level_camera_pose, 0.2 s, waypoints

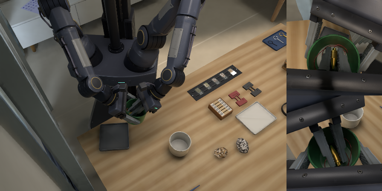R -44 850 555, 70 72 -1, -1 0 -100, 88. L -59 847 552, -68 71 -19, -32 -6 95, 13. Camera 1018, -2 80 60, 100 2 0
R489713389570572499499500400088 L485712388432571481468494595013

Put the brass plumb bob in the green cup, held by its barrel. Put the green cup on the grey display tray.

R489713389570572499499500400080 L484715388432571481468494595008
